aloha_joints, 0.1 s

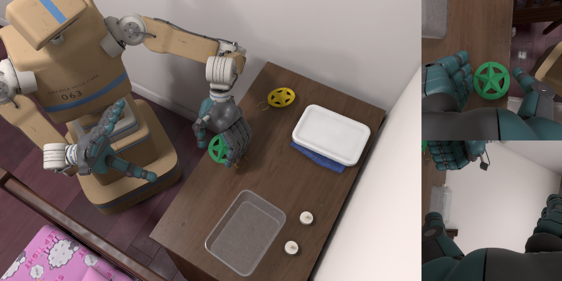R joints 40 -7 128 50 -61 -37, 562 71 217, 51 81 27, -37 -8 93, 156, tips 0 -124 161, 43 121 166, 14 121 166, -14 121 166, -43 121 166. L joints 50 59 111 77 -107 71, 586 301 36, 38 -27 -89, -83 -53 -19, 97, tips 0 63 180, 43 -60 184, 14 -60 184, -14 -60 184, -43 -60 184. Torso joints 259. Camera 1100 59 1126, -44 19 -88, 48 88 -5
[0.873, 1.031, 1.933, 1.349, -1.868, 1.240, 0.62, 0.000, 0.063, 0.180, 0.043, -0.060, 0.184, 0.014, -0.060, 0.184, -0.014, -0.060, 0.184, -0.043, -0.060, 0.184, 0.705, -0.129, 2.227, 0.875, -1.063, -0.649, 1.00, 0.000, -0.124, 0.161, 0.043, 0.121, 0.166, 0.014, 0.121, 0.166, -0.014, 0.121, 0.166, -0.043, 0.121, 0.166, 0.259]

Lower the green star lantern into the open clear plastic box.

[0.870, 1.026, 1.946, 1.336, -1.872, 1.252, 0.63, 0.000, 0.064, 0.180, 0.043, -0.061, 0.184, 0.014, -0.061, 0.184, -0.014, -0.061, 0.184, -0.043, -0.061, 0.184, 0.705, -0.129, 2.226, 0.876, -1.063, -0.650, 1.00, 0.000, -0.124, 0.161, 0.043, 0.121, 0.165, 0.014, 0.121, 0.165, -0.014, 0.121, 0.165, -0.043, 0.121, 0.165, 0.259]
